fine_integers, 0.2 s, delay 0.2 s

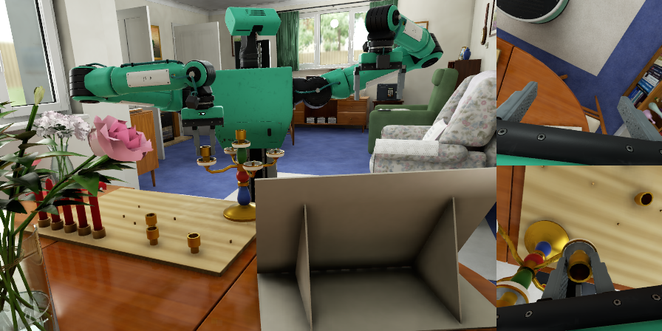R 492 -91 220, 0 0 -100, 15 -99 0, 30. L 352 405 344, 0 0 -100, 0 100 0, 110. Base. Camera 1427 134 427, -96 -11 -26, -10 99 -5
49167,-9106,21988,-31326,-2314,-13,2971,35245,40546,34393,2,-31391,13,11000,0,0,0

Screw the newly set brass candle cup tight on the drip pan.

48992,-8882,22039,-28631,12709,16,1742,35216,40597,34394,4,-31395,35,11000,-2,3,0
